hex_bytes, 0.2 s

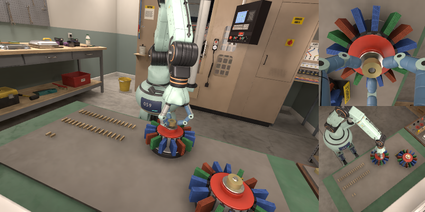R 80 294 524, 0 100 1, 68 -1 73, 40, tips 0 -28 132, 24 14 132, -24 14 132. Base. Camera 1208, 5 40 92, 99 -11 0

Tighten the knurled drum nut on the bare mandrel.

8008008008038032D5C218008567FE7C47E17FF83A7DC800800800800
